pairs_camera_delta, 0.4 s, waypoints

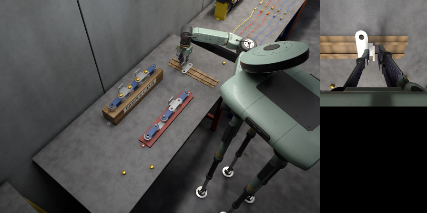R 157 -297 1689, 1 58 82, -80 -49 35, 22. Base. Camera 1259, 0 -58 -81

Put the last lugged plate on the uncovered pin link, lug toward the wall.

position x=+0 y=+7 z=+11 rotation rx=+0.2 ry=-0.1 rz=+0.0 | base forward=+0 left=+0 turn_left=+0.0
